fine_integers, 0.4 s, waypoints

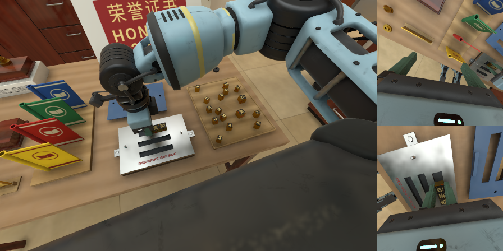R 457 15 41, 1 1 -100, 100 -7 1, 22. L 450 350 233, 0 0 -100, 20 -98 0, 110. Base. Head -20 58. Camera 202 -23 422, 49 -18 -85, -35 -94 0
45696,1487,4125,22933,21452,161,2152,44988,35023,23303,-31227,-3172,-31,11000,0,0,0,-3535,10150

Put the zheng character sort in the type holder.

45722,1375,3487,22914,21437,108,1673,45028,34911,23302,-31251,-2983,1,11000,3,-3,0,-3523,10142
